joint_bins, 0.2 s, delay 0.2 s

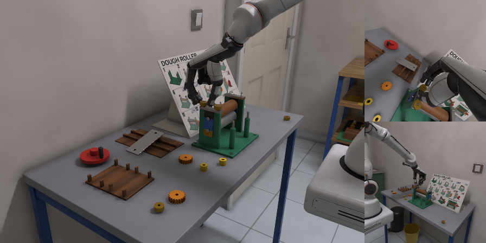R joints -3 -6 127 -11 26 0, 565 37 171, 0 -1 -100, 100 1 0, 28, tips 21 42 177, 34 91 178, 9 91 178, -14 57 94, -30 56 85. Torso joints 483. Base. Camera 51 881 496, 54 -76 -38, -81 -58 1

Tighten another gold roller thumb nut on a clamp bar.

137 132 123 168 142 56 53 128 128 128 128 128 128 128 128 128 128 128 128 128 128 128 128 128 128 128
